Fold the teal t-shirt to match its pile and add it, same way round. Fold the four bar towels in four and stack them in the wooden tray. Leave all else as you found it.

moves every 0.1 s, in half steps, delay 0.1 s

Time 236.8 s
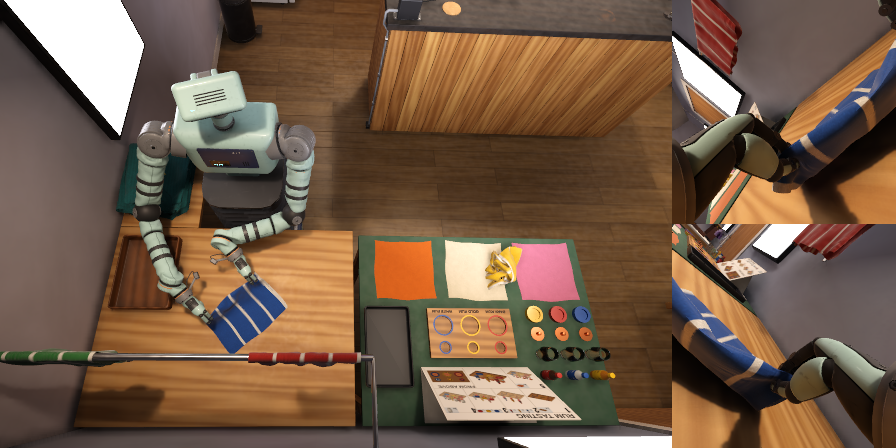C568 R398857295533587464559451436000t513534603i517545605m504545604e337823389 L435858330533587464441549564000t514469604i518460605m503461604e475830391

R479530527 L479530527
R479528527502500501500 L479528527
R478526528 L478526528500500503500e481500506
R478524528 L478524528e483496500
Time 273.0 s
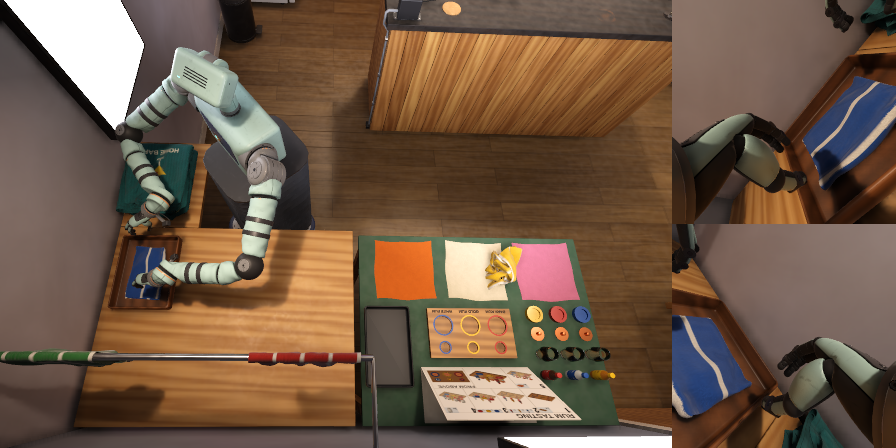C568 R326839376479597486410475464040t512513604i518565605m503565605e321791456 L343840323483598489598517501040t513487604i518435605m503435605e446784327

R450508533500472507500e466474559
R450514533498474506500e471476558
R448520532497474508500e476478554
R449522530499472509500
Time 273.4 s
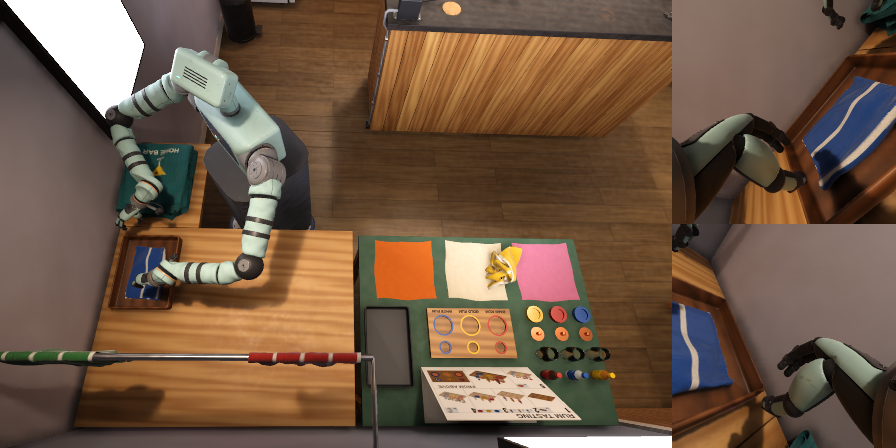C568 R314842382477595481421470446040t512513604i518565605m503565605e313785469 L343840323483598489598517501040t513487604i518435605m503435605e446784327

R457518523500478507500
R468512517499486504500
R486506510499492502500
hold
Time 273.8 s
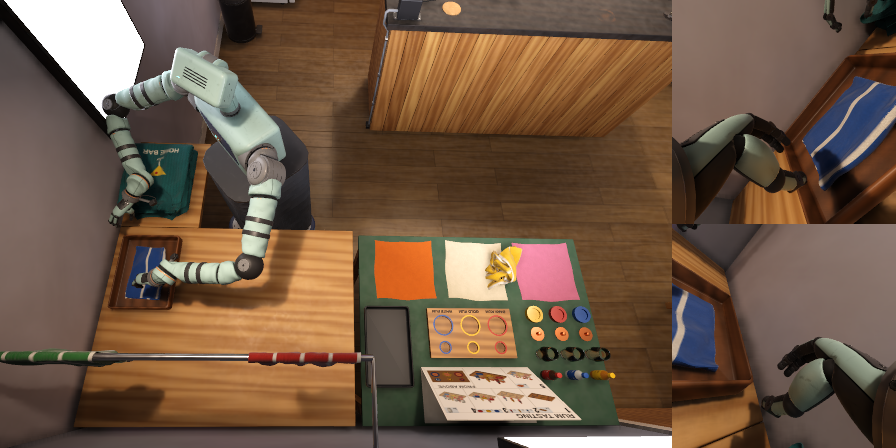C568 R305846387475594476433466434040t512513604i518565605m503565605e310782478 L343840323483598489598517501040t513487604i518435605m503435605e446785327

hold
R502496501
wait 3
R500496500
hold
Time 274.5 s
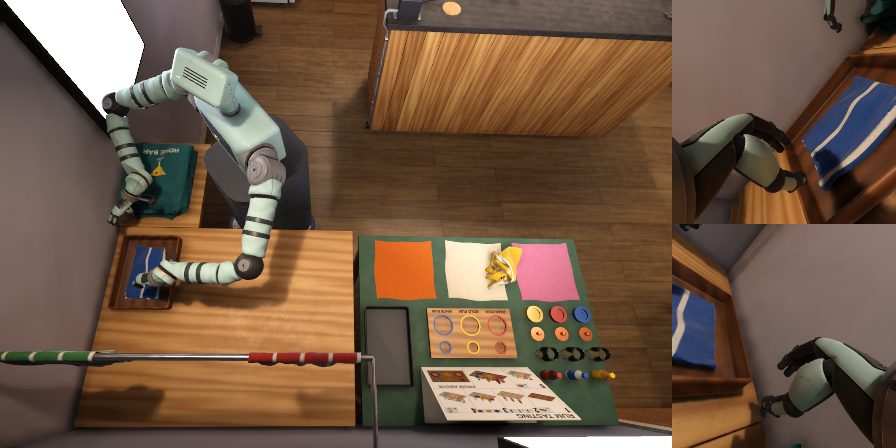C568 R304847387476594476434466433040t512513604i518565605m503565605e310782479 L343840323483598489598517501040t513487604i518435605m503435605e446785327

R502496501
hold
hold
R516494494500506497500t500501500 Lt500499500
R530492485501514496500t500502500i500499500m500499499 L500498500501500498500t500498500i500502500m500502500
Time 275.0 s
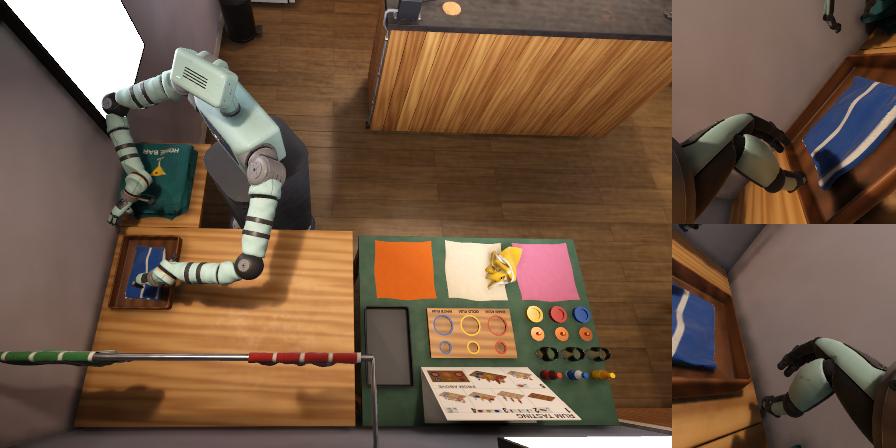C568 R304847387476594476434466434040t512513604i518565605m503565605e310782479 L343840323483598489598517501040t513487604i518435605m503435605e446785327

R546488474502524494500t501505500i499497500m500498499e517518448 L500502500t500495500i500503500
R556488466503530490500t500502500i500498500m500498500e526524435 L500504500501500498500t500498500i500502500m500502500
R558490463503532490500t500505500i500497500e533530433 L500508500t500495499i500504499m500502499
R557492464503532490500t501513498i500492499m500495500e539532432 L499512502503502500500t501488498i500508499m500505499
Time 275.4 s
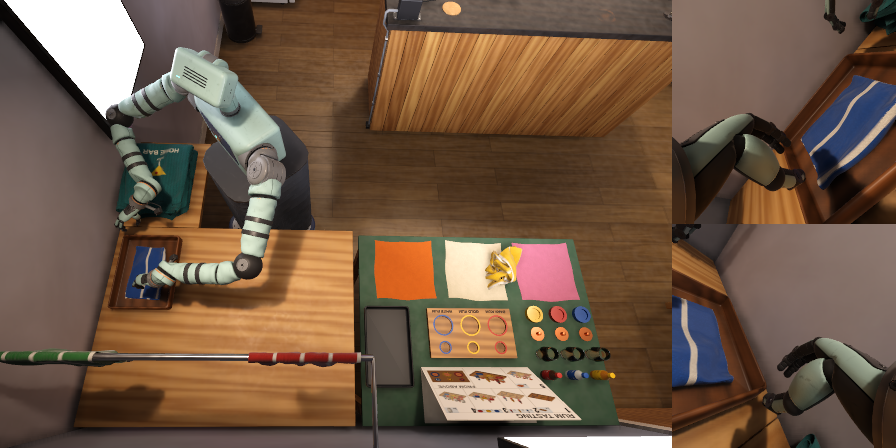C568 R315845381478596481420472447034t513516604i518563605m503563605e314786469 L343842323484598490599516501034t513484604i518437605m503437605e445784327

R553492467501532491500t500502500i500499500m500499500e542532434 L498514503502502497500t500499500i500501500m500501500
R548494468501532491500t500508498i500494499m500496499e548528436 L497514500t500494500i500504500m500503500
R544496470503532490500t499496501i500501501m500499500e551524438 L497516500501500498500t499504501i500498500m500501500
R541498470501530491500e552520441 L499518502
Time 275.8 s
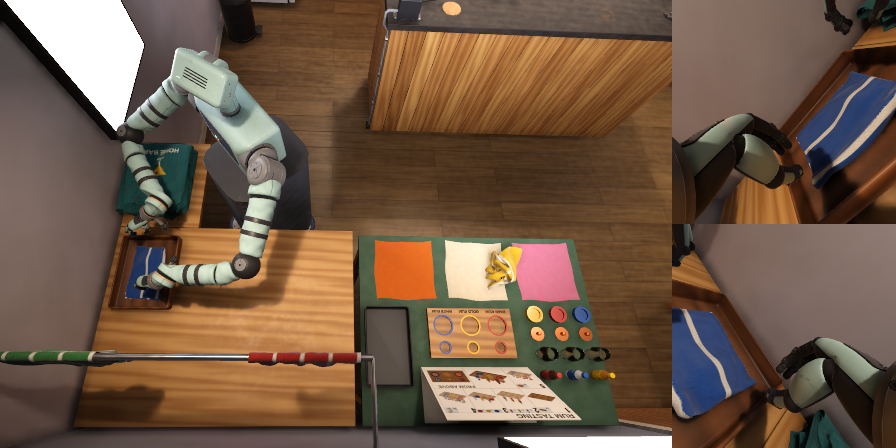C568 R326844373482598488408479468022t513524603i518557605m503560605e323793455 L342846322486599492599514500024t513477604i518442605m503440605e443786328

R540508472500528493500e554518445 L498522503501500498500
R537520472502524494500i500501500 L497526500502500497500
R533538474501522496500 L496530502
R529552476501520496500 L498534503501500498500
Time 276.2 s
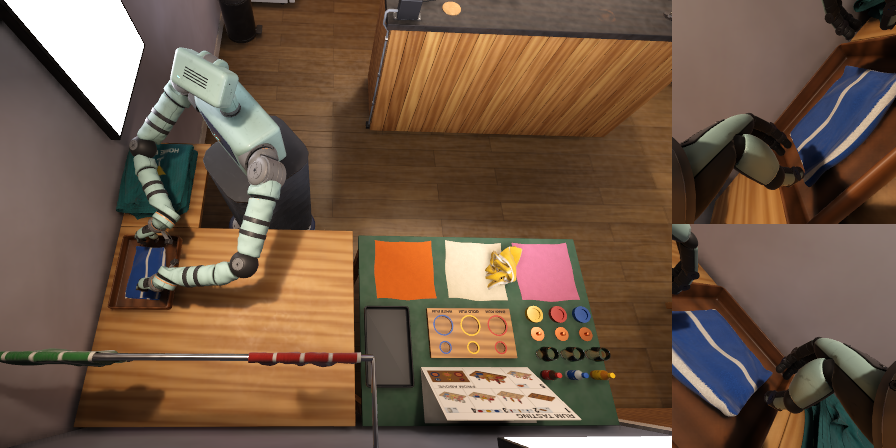C568 R335850365486599494402485490027t512520604i518559605m503560605e339798440 L342853322487599494599513501028t513481604i518440605m503441605e440789330

R522548483500516497500 L498530503
R515536489498512496500 L499522502
R508516496 L499510504500500500500
hold
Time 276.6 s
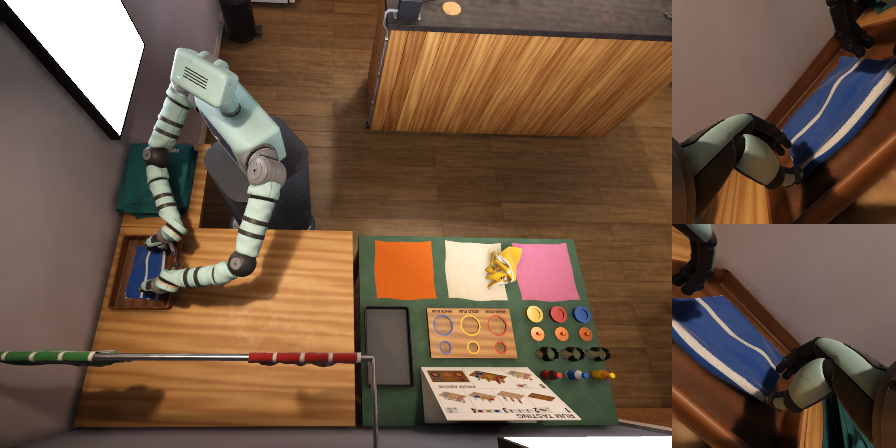C568 R339858362488599495401488499027t512520604i518560605m503559605e347800435 L341858322488599495599512500028t513481604i518440605m503441605e438792332

R499496504499500502500
hold
R500496503500500500500
hold
hold
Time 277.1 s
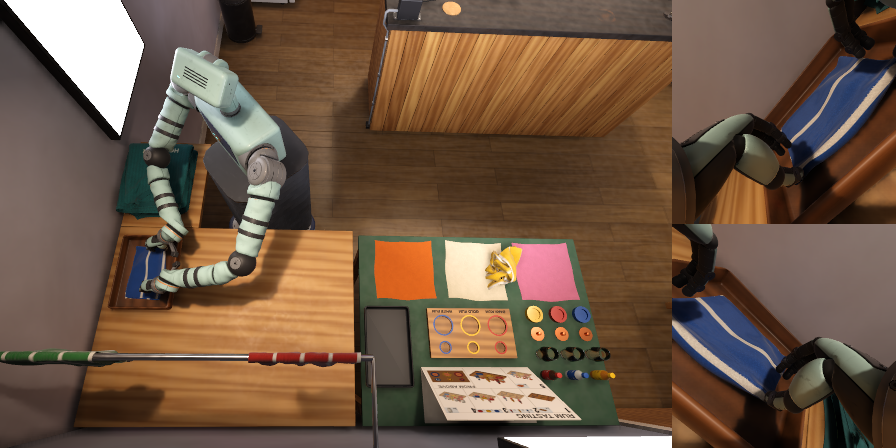C568 R339858362488599495401488499027t512520604i518560605m503559605e348801435 L341859322488599495599512500028t513481604i518440605m503441605e438792332

R500502503 L500500503
R500508503 L500506503
R500514503e506496492 L502512504
R500518503e506492492 L502516504
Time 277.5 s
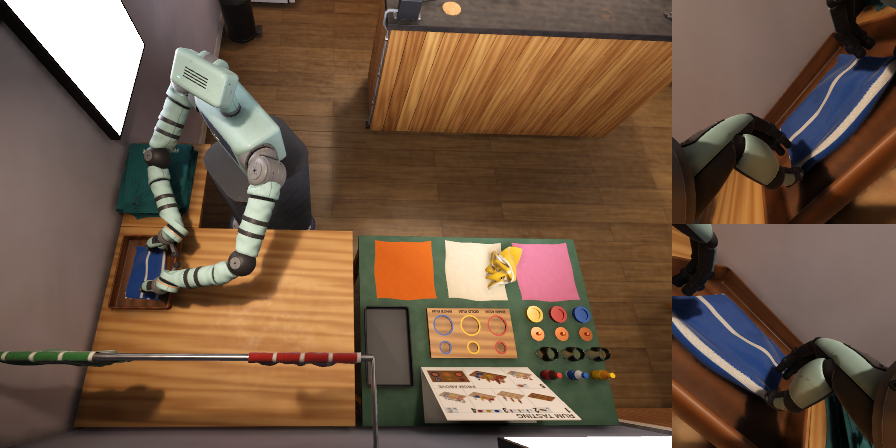C568 R339860362488599495401488499027t512520604i518560605m503559605e348801435 L341860322488599494599512501028t513481604i518440605m503441605e437793332

R503518502e509494491 L500518503
R502518504e510498493 L500518503
R499518504e512502494 L502518504
R500518503 L501516506
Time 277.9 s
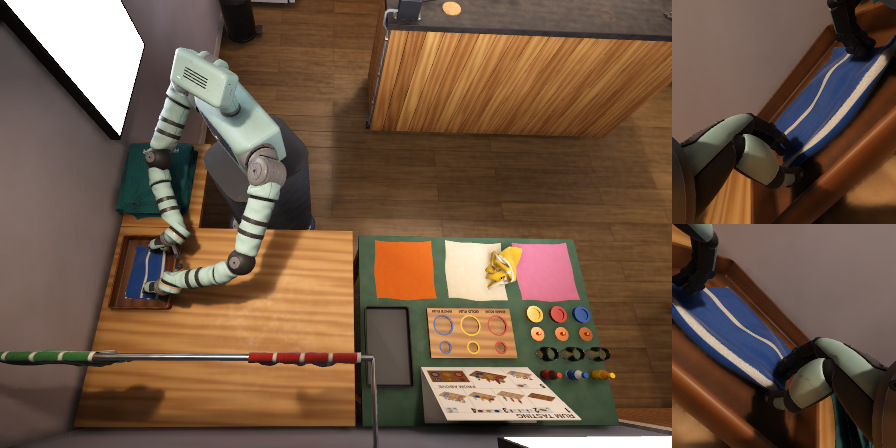C568 R339865362488599495401488499027t512520604i518560605m503559605e350800433 L341865322488599495599512500028t513481604i518440605m503441605e436795333

R500514503 L502514504
R502508504 L503510502
R502504504
L499498504
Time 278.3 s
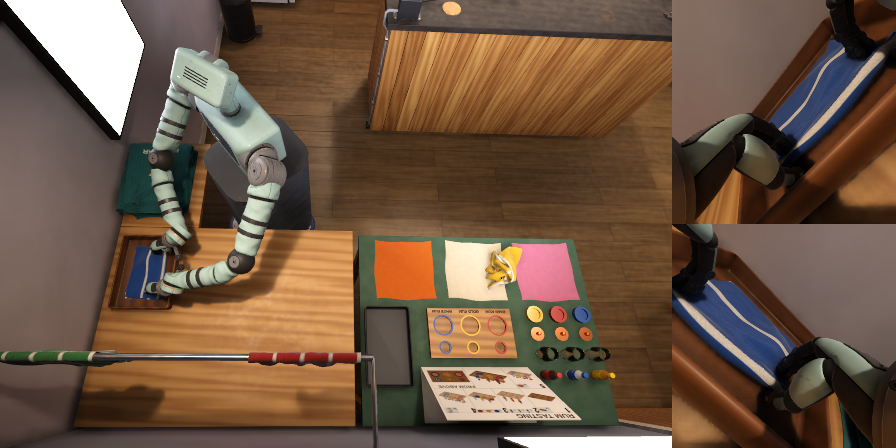C568 R339868362488599495401488499027t512520604i518560605m503559605e352801433 L341868322488599495599512501028t513481604i518440605m503441605e436797335

hold
hold
Li500500501m500500501
hold
R498496503
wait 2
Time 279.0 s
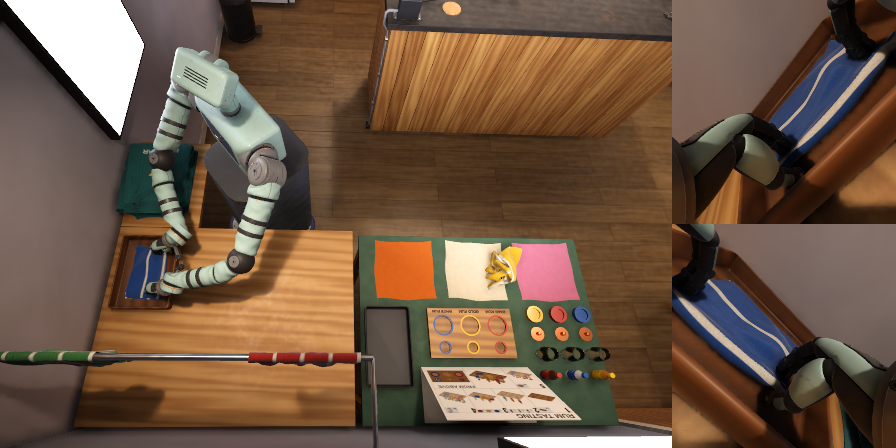C568 R339869362488599495401488499027t512520604i518560605m503559605e352801433 L341868322488599495599512501029t512481604i518440606m503440606e435797335

Lt501500501
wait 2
R499498504t500501500i500499500m500499500 Lt501498500i500502500m500501500
R498498503t501504499i500497499 L498500503
Rt500502500i500498500m500499500 Lt501493498i500505499m500503499
R496498502t500502500 L498500503t501488497i500507498m500504498
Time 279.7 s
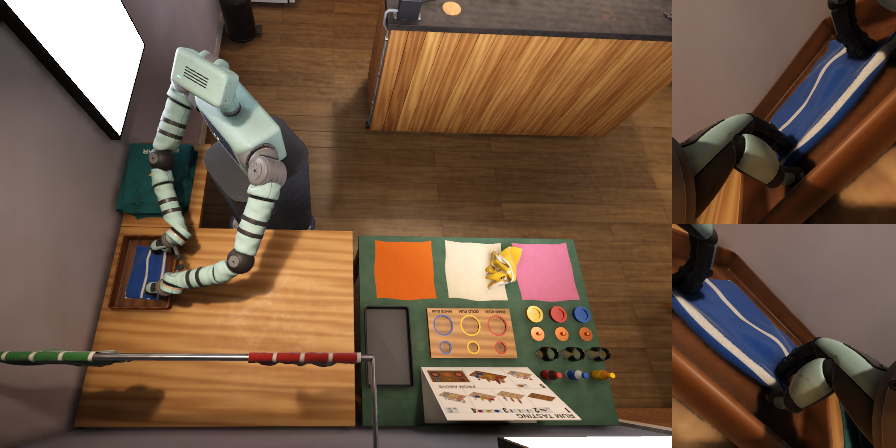C568 R339869362488599495401488499024t513522604i518558605m503559605e352801433 L341868322488599494599512501027t513481605i518442606m503441606e435797335

Rt501507498i500495499m500498499 L497500505t501484496i499509497m500505498
R498496503t501514497i500491498m500495499 L498496503t500490498i499505499
R498496503t501514496i499491498m500495499 L498496503t501491498i500506499m500503500
R498496503t501510497m500496499 L498496503t501494498i500505499m500503500
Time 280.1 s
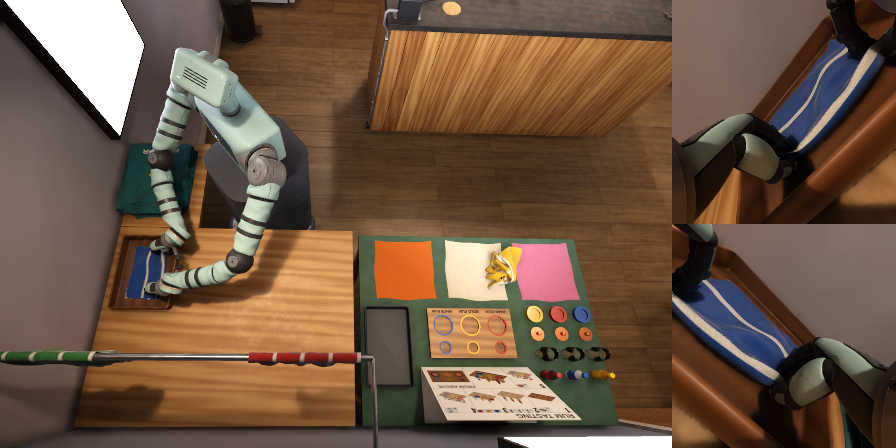C568 R338869362488599495401488499010t513531602i518551604m503555604e352801433 L340869322488599495599512501006t513467602i517450604m503446604e434798335

R498496503t501506498i500495498m500496499 Lt501494498i500505499m500504500
R498498503 L498498503i500505498
R498498503t500505499i500495499m500497500 Lt500494498i500506498m500503499
R498498503 L498498503i500506498
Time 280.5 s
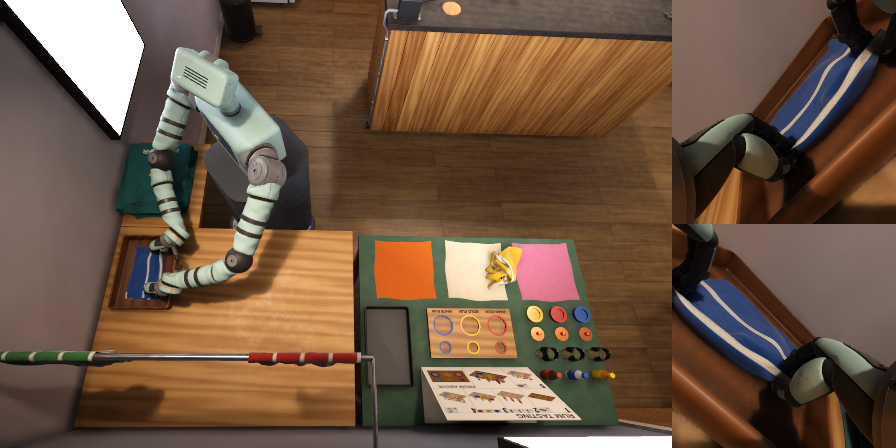C568 R337869362488599495401488499003t514535601i518549603m503552603e351801433 L340868322488599495599512501002t514464601i518451604m503450604e434798336

R497498505t500506498i500494498m500497499 L498498503m500503499
R497498505t501508498i500493498m500496499 Li499507498
R498498503 L499498504t501494498
R499498502 Lt501493498
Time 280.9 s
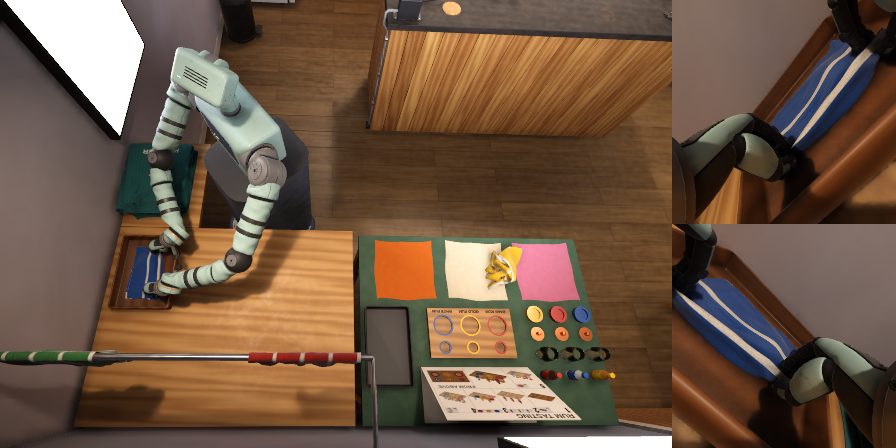C568 R337869362488599495401488499003t514535602i518549604m503551604e351801433 L339868322488599494599512500001t513464601i517451604m503451604e433798336

Rt500509497i499492498m500496499
Li500507498m501503500
Ri499491497m500495499 Lt501492497
Rt501510496 Li500508497
Lm500504499
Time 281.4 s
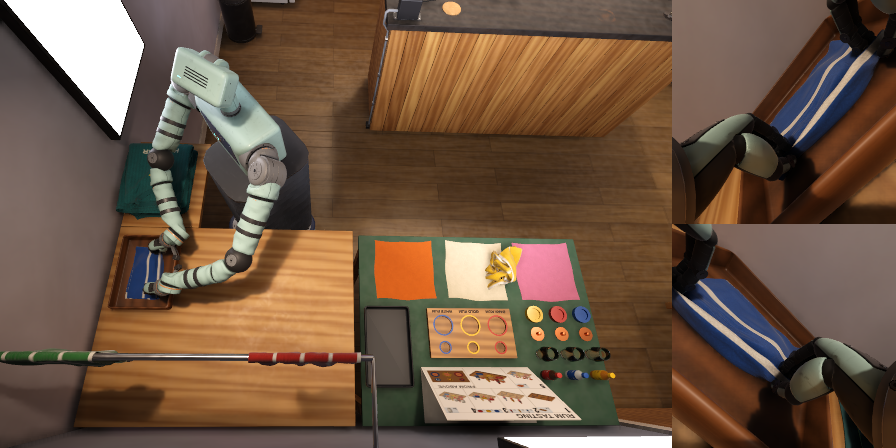C568 R337869362488599495401487499002t514534603i517549605m503550605e351801433 L339868322488599494599512500000t513464602i517452604m504451604e433798336

Rt501511496i500491497m501495498 Lt501491497
hold
Li500508497
hold
Ri499491496
Li499509497
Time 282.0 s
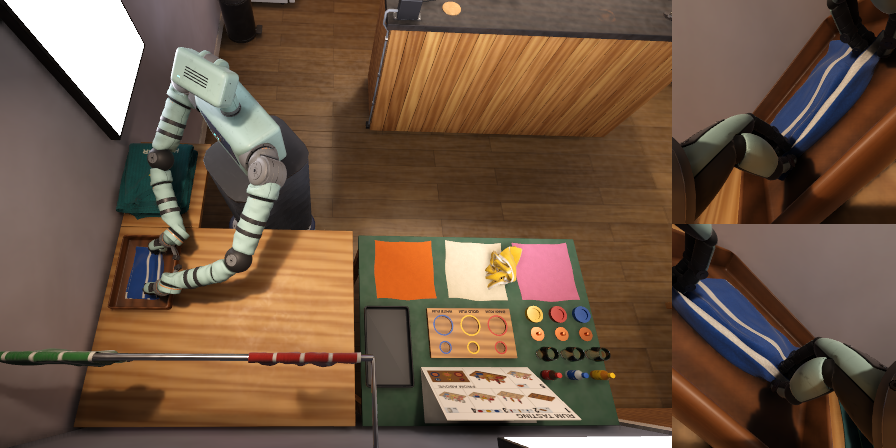C568 R336869362487599495401487499002t514534603i518548605m504550605e351801433 L339868322488599494599512501000t514464602i518452604m504451605e433798336

Lm500504498
hold
Lt501490496
R500494503 L498496503
R498484503 L495486504
R495472504500500497500 L489472505500500497500
R495458504498500496500 L485458504498500496500
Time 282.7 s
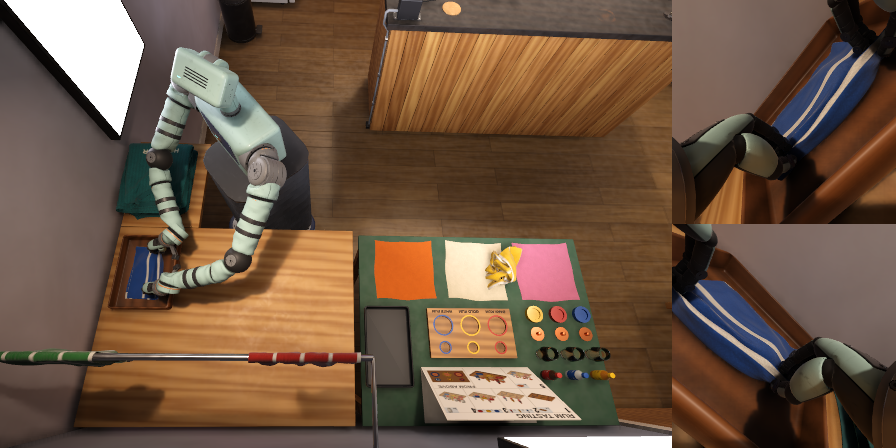C568 R336867362488599495401488499002t514534603i518548605m504549605e350800433 L338867322488599495599512501000t513464602i517452605m503452604e433797336

R494450505498500496500 L486450502498500496500
R495448504498500496500e471478506 L490448503498500496500
R498448503498500496500 L496446502497500498500
R500446503495500497500 L497446500495500497500
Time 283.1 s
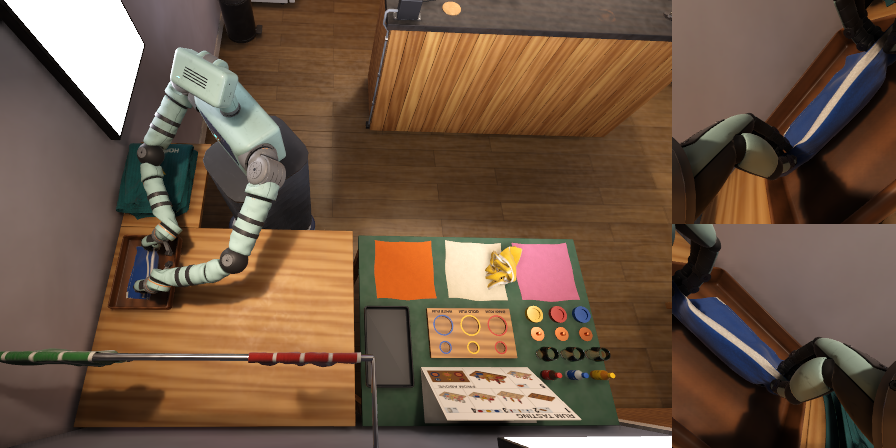C568 R335857362491599493400491499001t514534603i518548605m504549605e343797436 L335857322491599493600509500000t513464602i517452605m503452604e431792334

R499444502495500497500 L500446500495498497500
R499446502495500497500 L500444503495498497500e499464487
R502446501495500497500 L502444501495500497500e498462489
R502448501495500497500 L502446501496500495500
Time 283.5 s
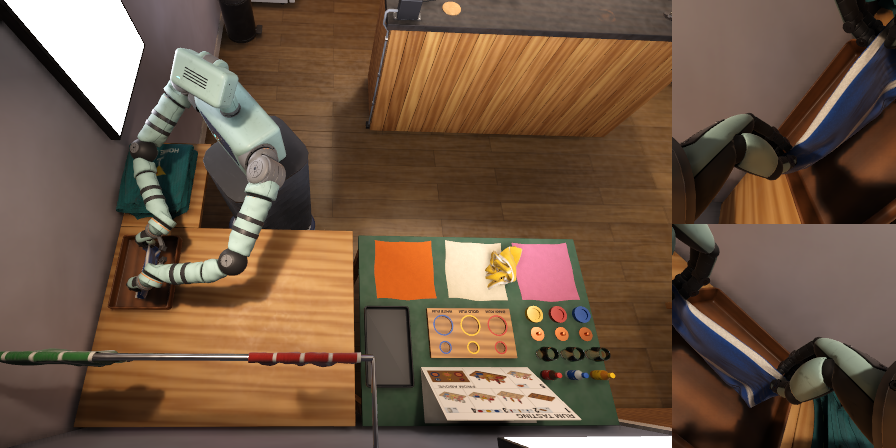C568 R335845362494599489400494499001t514534603i518548605m504549605e338794437 L335845321494599489600506501000t513464602i517452605m503452604e432785331

R503450500495500497500 L502448501496500495500
R503454500495500497500 L503454500495500497500
R511458498495500497500 L511458498495500497500
R523460495495500497500e499482492 L522460496492500497500
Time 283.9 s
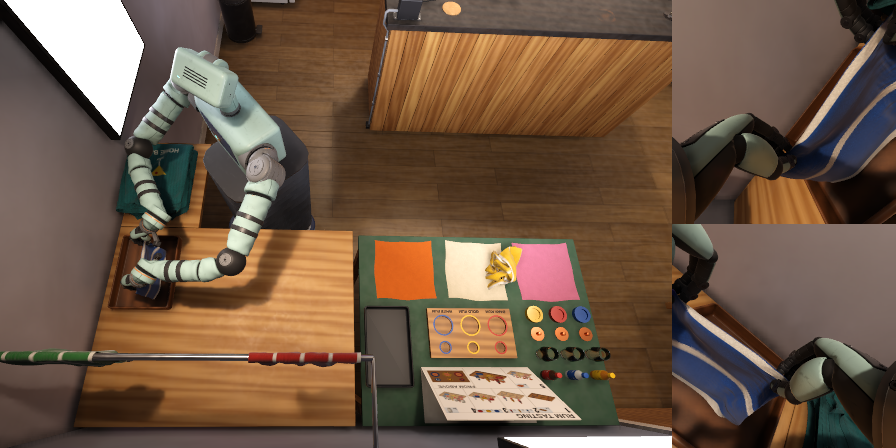C568 R335835361497599486400496499001t514534603i518548605m504549605e335790438 L336835320497599486600503501000t513464602i517452605m503452604e433778329

R536462494494500498500 L536462494492500497500
R546468494492500497500 L546466494495500497500
R549474493493500495500 L549474493495500497500
R548484495495500497500 L546484494495500497500
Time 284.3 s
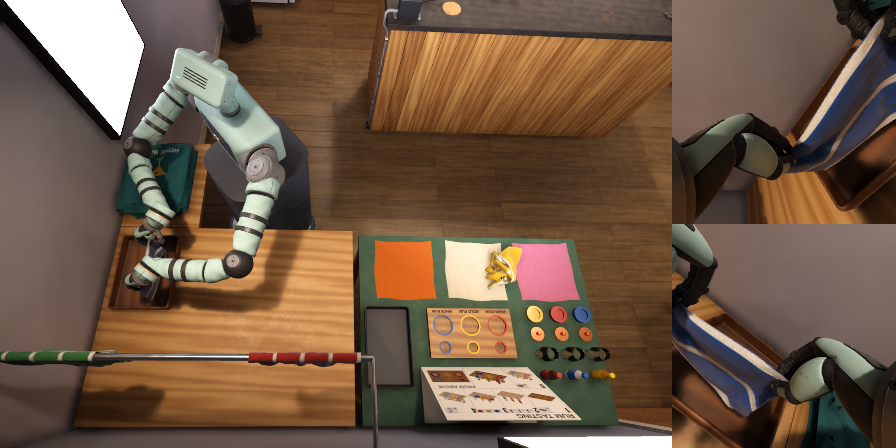C568 R344828359499598481400499499001t514534603i518548605m504549605e336787436 L344828318499598481600501501000t513464602i517452605m503452604e439772326

R545492495496500499500 L546492494494500498500
R545498495496500499500e528514485 L546498494
R548500495e543540491 L545498495497500498500
R548500495497500500500e555556495 L547500496
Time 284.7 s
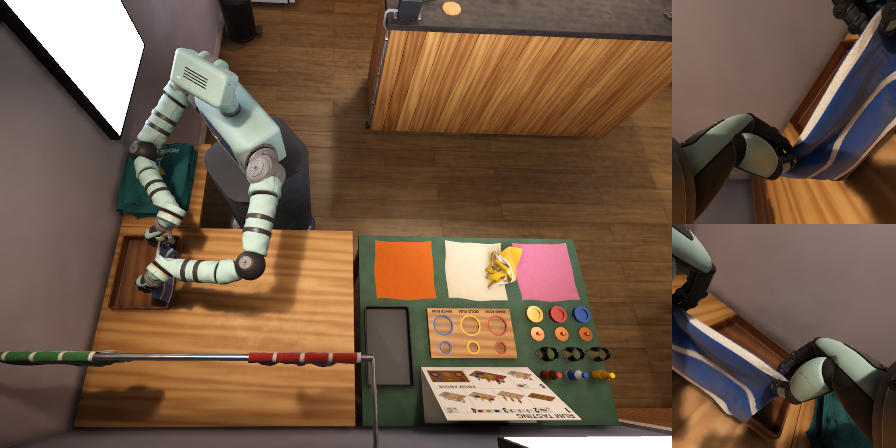C568 R354827357500597478400500499001t514534603i518548605m504549605e341788432 L355827316500597478600500501000t513464602i517452605m503452604e449770324

R548502498496500499500e558552494 L550502496497500500500
R551504497496500499500e555542495 L550504496497500500500
R546506498496500502500e549530493 L546506498496500499500
R536506498e535518495 L536504498
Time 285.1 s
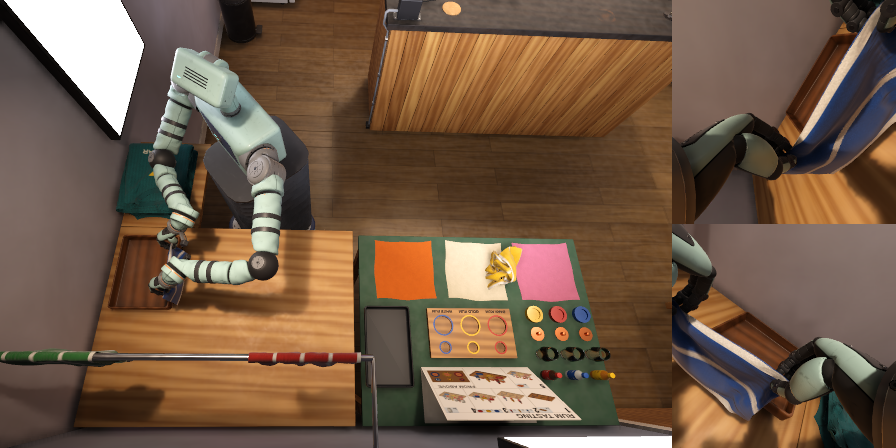C568 R365828355501597475400500499001t514534603i518548605m504548604e353799431 L365828314500597475600500501000t513464602i517452605m503452604e459768323

R524502500497500500500e522508496 L523502499
Re508502499 L509500501
hold
R499498504
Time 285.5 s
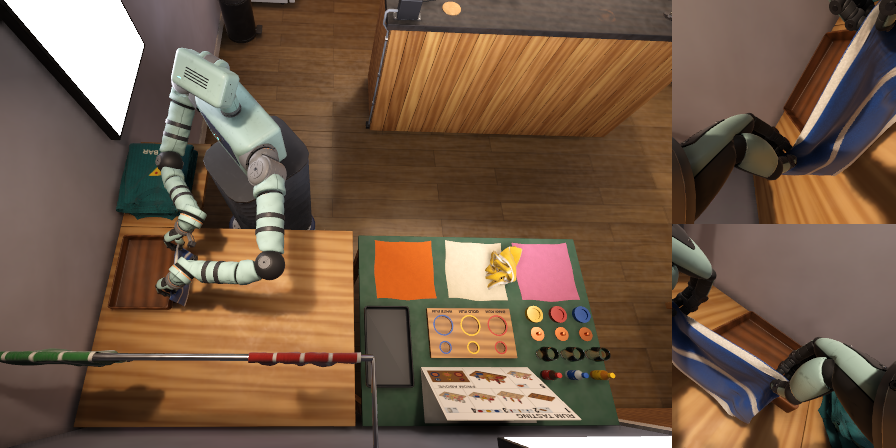C568 R369829354500597474400500499001t514534603i518548605m504548604e359802431 L370829314500597474600500501000t513464602i517452605m503452604e464767323

L500496503
hold
hold
L502496501
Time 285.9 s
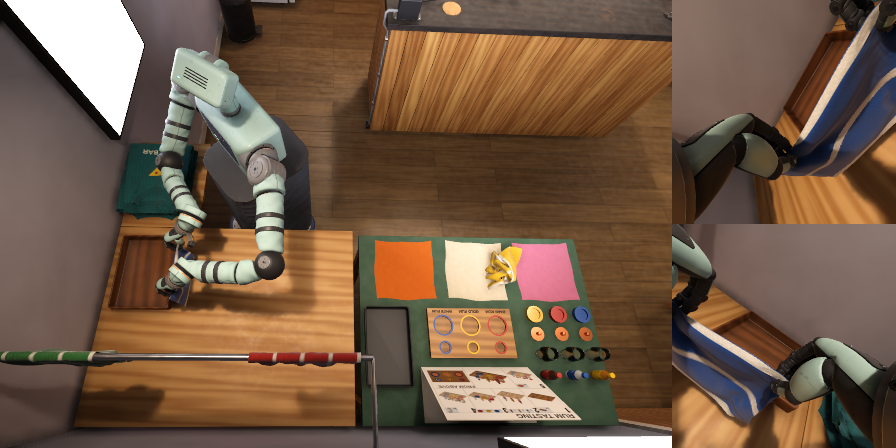C568 R369829354500597474400500499001t514534603i518548605m504548604e359803431 L370829314500597474600500501000t513464602i517452605m503452604e464767323

hold
hold
hold
hold
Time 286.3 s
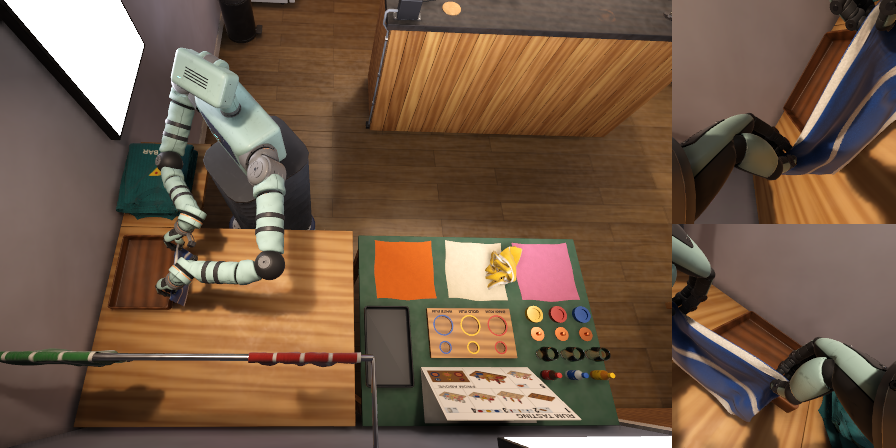C568 R369829354500597474400500499001t514534603i518548605m504548604e359803431 L370829313500597474600500501000t513464602i517452605m503452604e464767323

L500498503
hold
hold
hold
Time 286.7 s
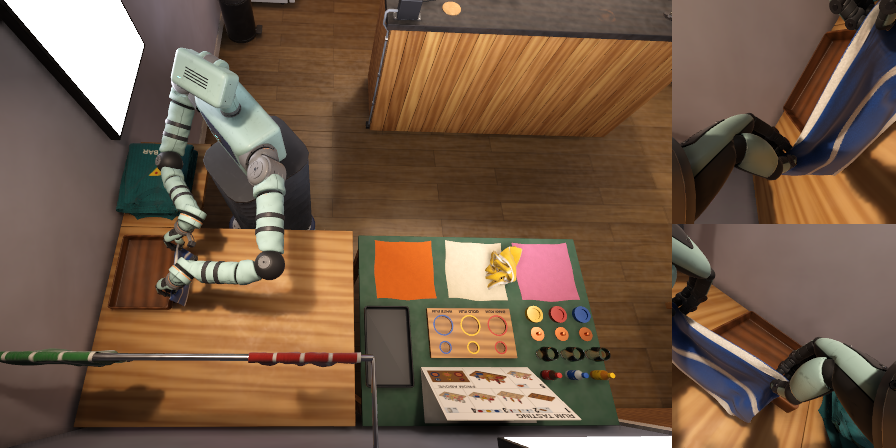C568 R369829354500597474400500499001t514534603i518548605m504548604e359803431 L370829313500597474600500501000t513464602i517452605m503452604e464767323

hold
R490478503 L490476503
R473460503 L473460503
R433466504e440462504 L433466501
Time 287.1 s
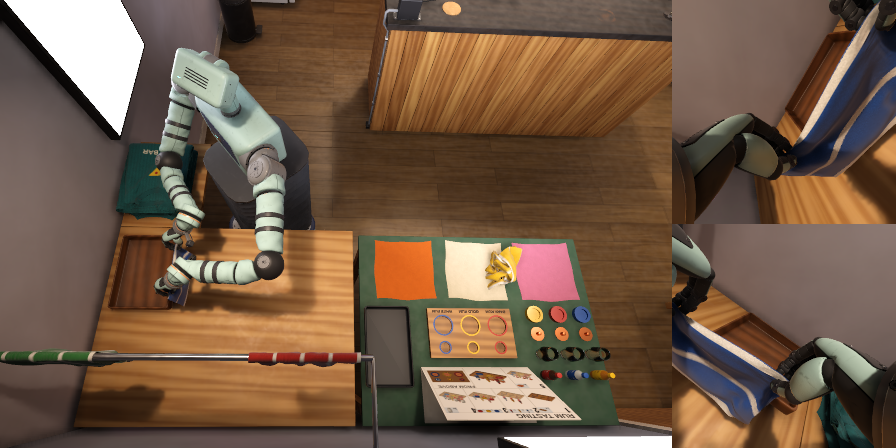C568 R367826354500597474400500499001t514534603i518548605m504548604e359802431 L368826313500597474600500501000t513464602i517452605m503452604e463767323

R403480505e410442512 L403480502
R426488504e441460510 L429490503
R483494503e486484500 L483494503
R562500502e539518486 L562500502
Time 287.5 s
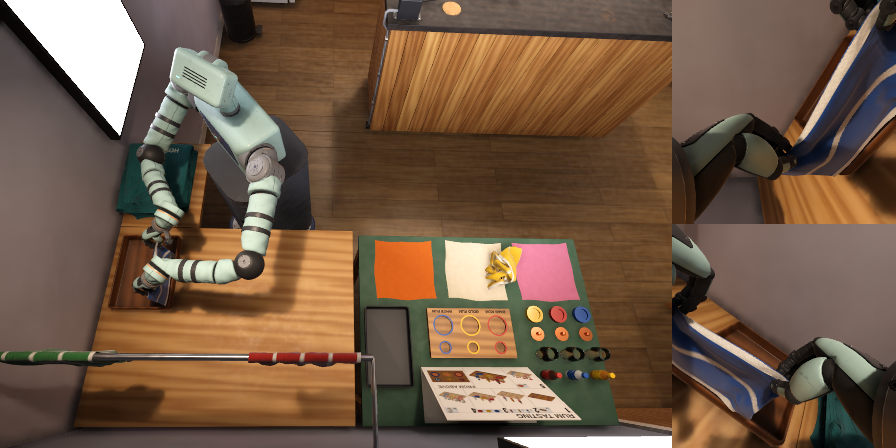C568 R352823354500597474400500499001t514534603i518548605m504548604e346794432 L353823313501597475600499501000t513464602i517452605m503452604e449768324

R603502504e586552485 L601502503
R527496504e523518499 L526496501
R429490503e437464512 L430490502
R413494505e437464512 L416494504
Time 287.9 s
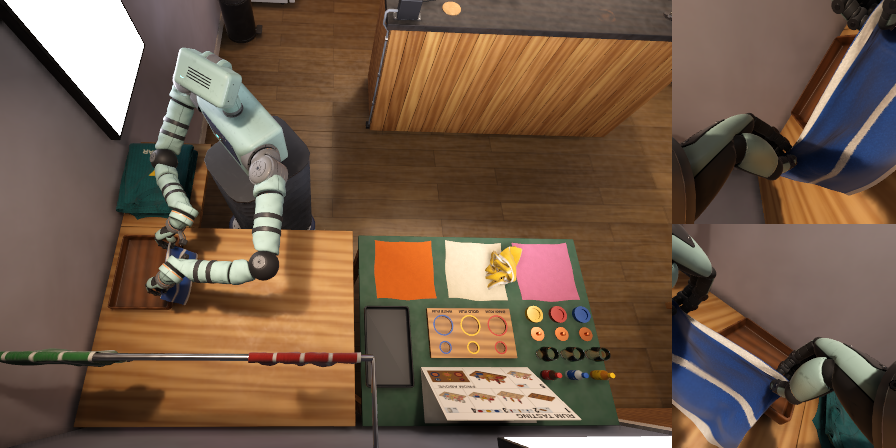C568 R359823354499597474400499499001t514534603i518548605m504548604e349796432 L359823313499597475600501501000t513464602i517452605m503452604e452767323

R465498505e482484502 L467500506
R554500504e538512485 L555502502
R615500503e593550483 L616500502
R594498503e580546491 L594498503
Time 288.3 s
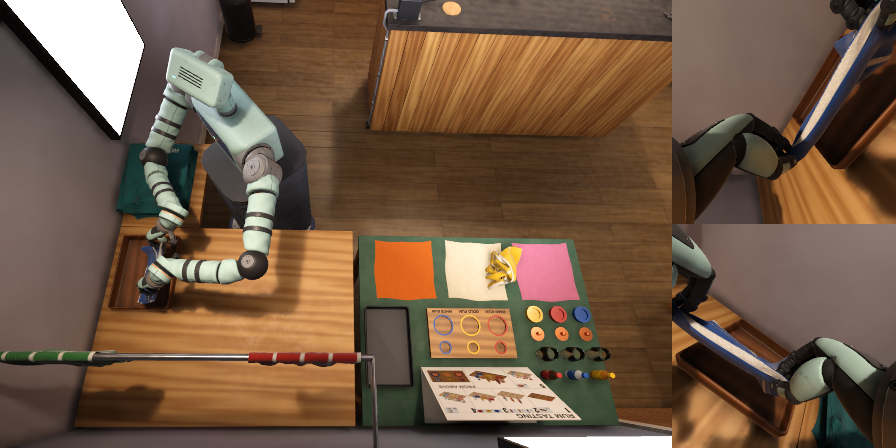C568 R360824354501597474400500499001t514534603i518548605m504548604e349796431 L360824313501597474600499501000t513464602i517452605m503452604e454767323

Re530516496 L538498502
hold
hold
hold
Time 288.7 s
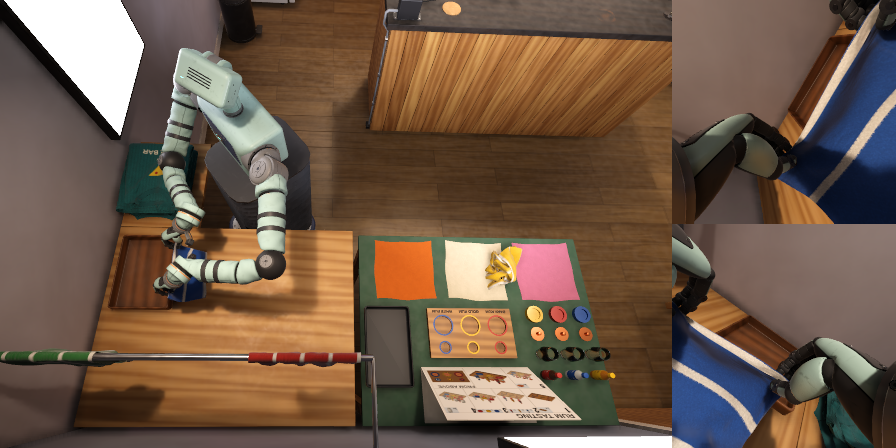C568 R368824354500597474400500499001t514534603i518548605m504548604e360803430 L369824313500597474600500501000t513464602i517452605m503452604e463765323

hold
hold
hold
hold
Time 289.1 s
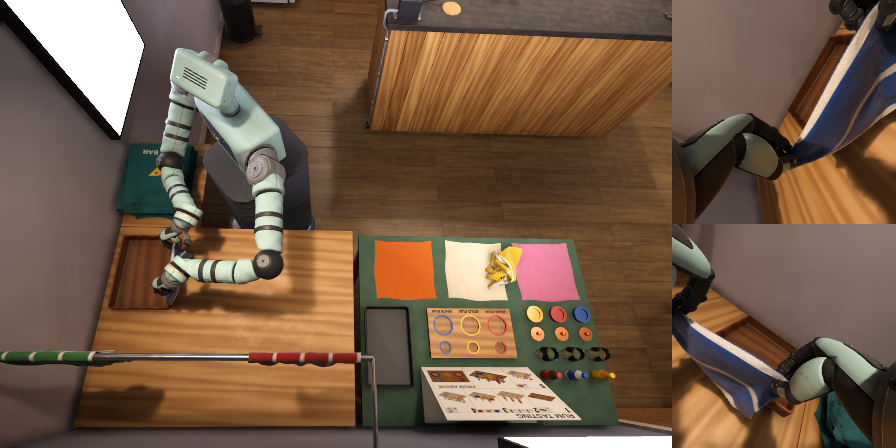C568 R368824354500597474400500499001t514534603i518548605m504548604e360803430 L369824313500597474600500501000t513464602i517452605m503452604e463765323

hold
hold
hold
L500496503
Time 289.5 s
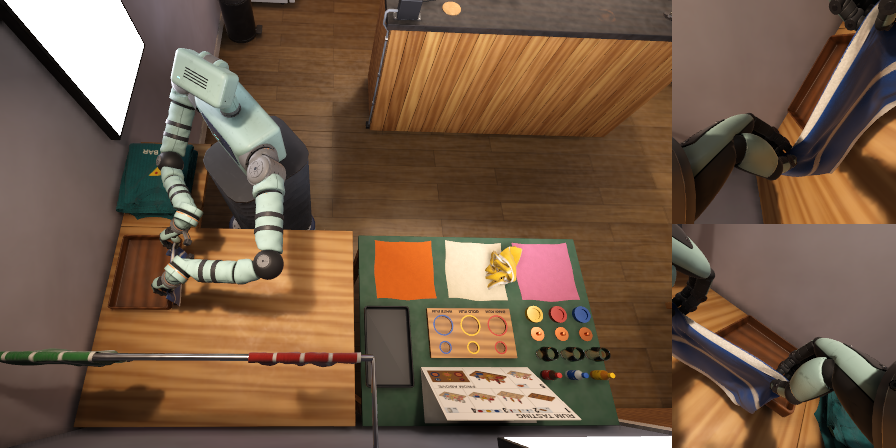C568 R367824354500597474400500499001t514534603i518548605m504548604e360803430 L368824313500597474600500501000t513464602i517452605m503452604e463765323

L500496503
hold
hold
hold
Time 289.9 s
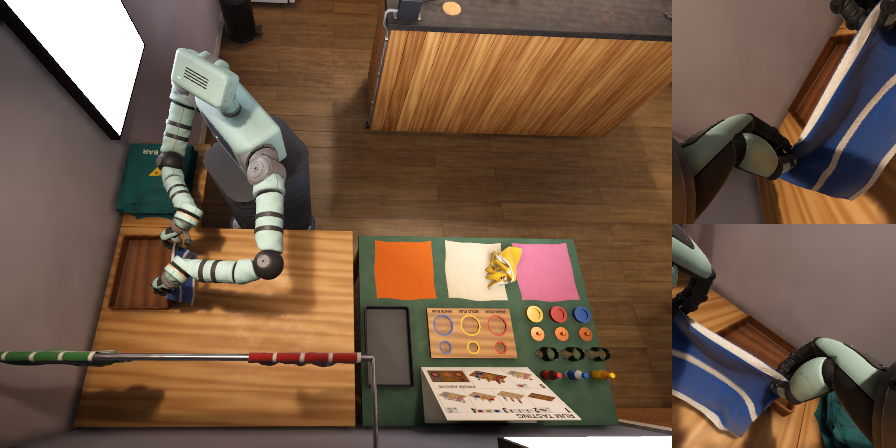C568 R368824354500597474400500499001t514534603i518548605m504548604e360803430 L368824313500597474600500501000t513464602i517452605m503452604e463765323

hold
hold
hold
hold
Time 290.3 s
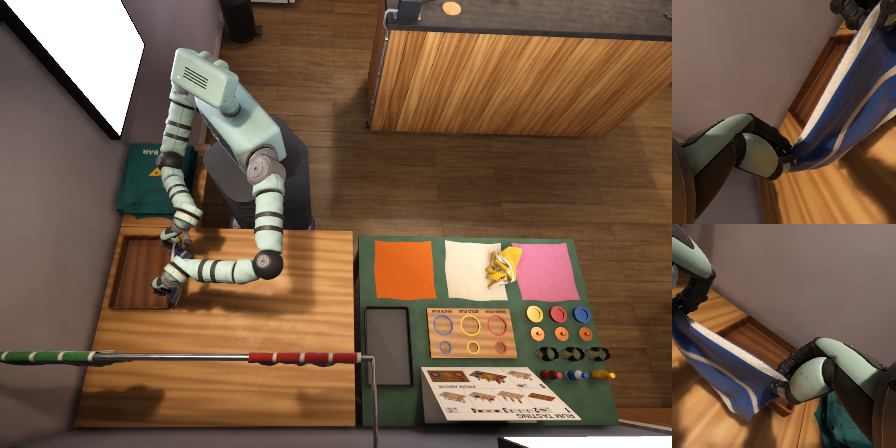C568 R368824354500597474400500499001t514534603i518548605m504548604e360803430 L368824313500597474600500501000t513464602i517452605m503452604e463765323

hold
hold
R502508504 L499508504
R502520504e487492501 L499520504
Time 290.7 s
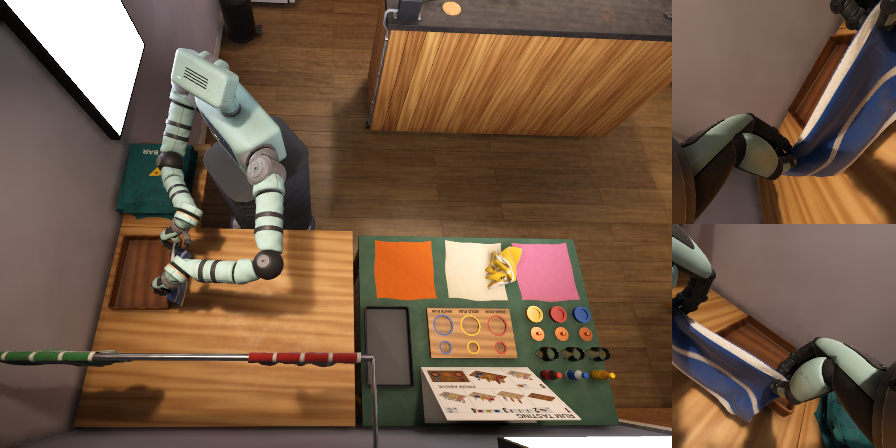C568 R368825354500597474400500499001t514534603i518548605m504548604e360803430 L368825313500597474600500501000t513464602i517452605m503452604e463766323

R499532504e480486501 L500532503
R498538503e480486501 L500540503
R498538503e483488500 L500540503
R499536504e486490500 L500536503
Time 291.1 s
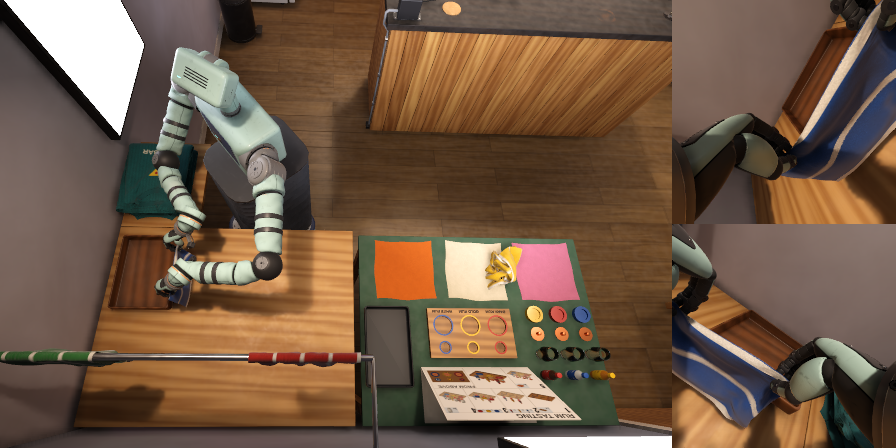C568 R368833354500597474400499500001t514534603i518548605m504548604e356801431 L368833314500597474600500501000t513464602i517452605m503452604e462769323

R499528504e490490497 L499528502
R495522504e491490499 L497524505
R489518505e487486498 L489520505
R481516506501500498500e481484499 L479516505500500500500
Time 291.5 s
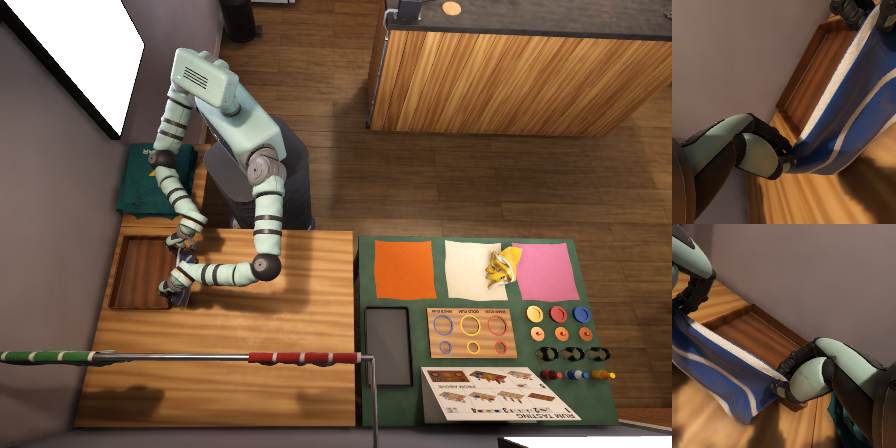C568 R367840354500597474400500500001t514534603i518548605m504548604e354799431 L367840313500597474600500501000t513464602i517452605m503452604e460774324

R465512507503500500500e480496508 L465512507
R457510509 L458508507502500501500
R463506508 L464504506
R474500506 L474500506500500500500
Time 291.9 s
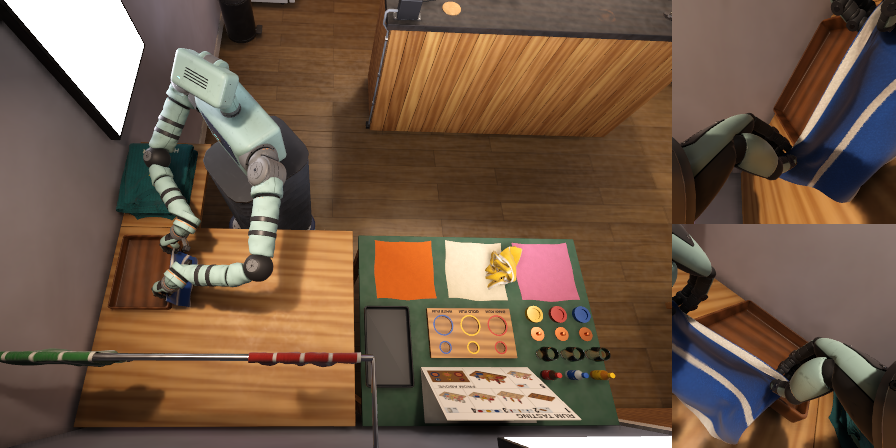C568 R359843355500597475400500499001t514534603i518548605m504548604e349798432 L360843314500597476600500501000t513464602i517452605m503452604e454777324

R487498505 L487498505
hold
hold
hold
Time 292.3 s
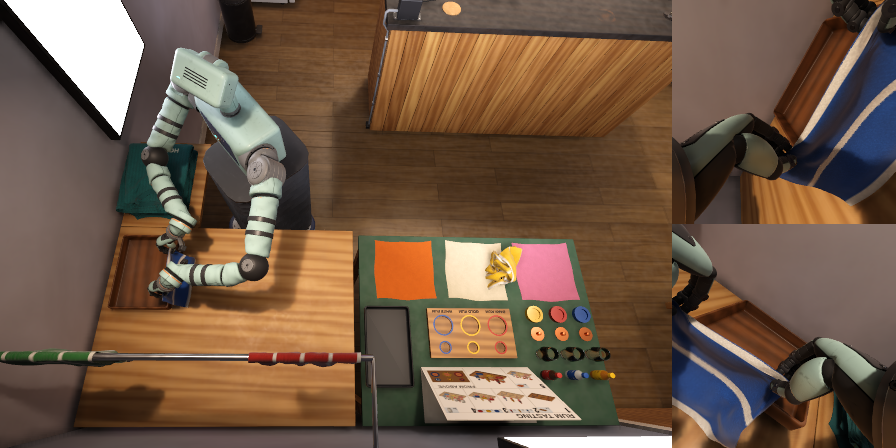C568 R357844355500597475400500499001t514534603i518548605m504548604e347798433 L357844315500597476600500501000t513464602i517452605m503452604e450779325

hold
R499496504 B500500499
B501499491
B503497477
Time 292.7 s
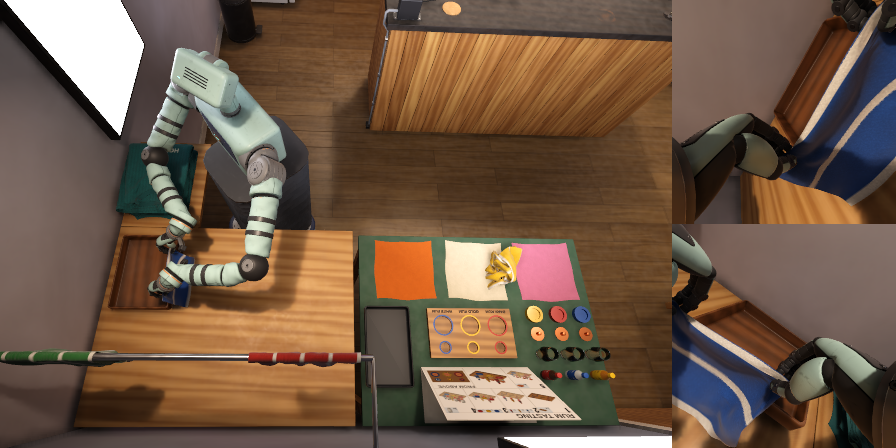C568 R356843356500597475400500501001t514534603i518548605m504548604e347798434 L355844315500597476600500500000t513464602i517452605m503452604e449779325

B504497468
B503497472
hold
hold
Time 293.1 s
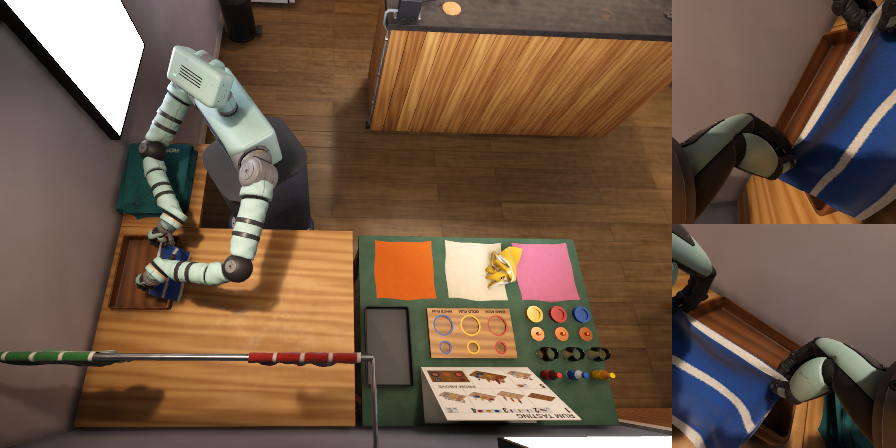C568 R346844362498597475400500508001t514534603i518548605m504548604e344798440 L343844321498597476600500492000t513464602i517452605m503452604e438779324

R509494501502500501500
hold
hold
hold
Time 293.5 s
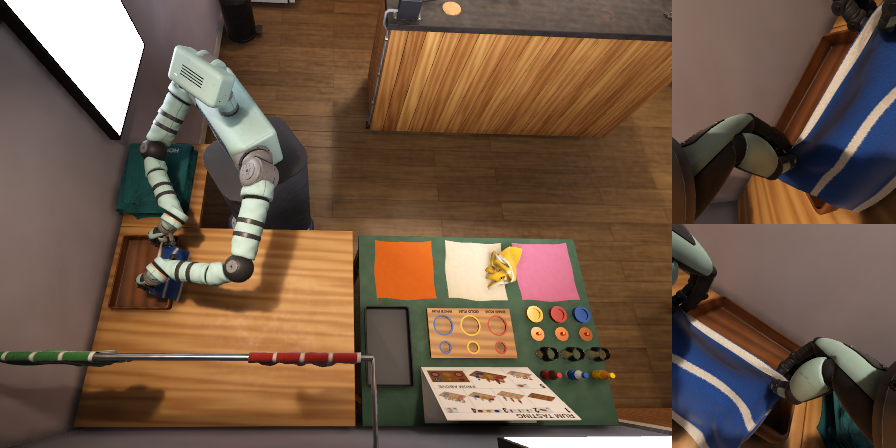C568 R348843362498597476400499508001t514534603i518548605m504548604e344798440 L345843321498597476600500493000t513464602i517452605m503452604e438778324

hold
hold
hold
R500496503
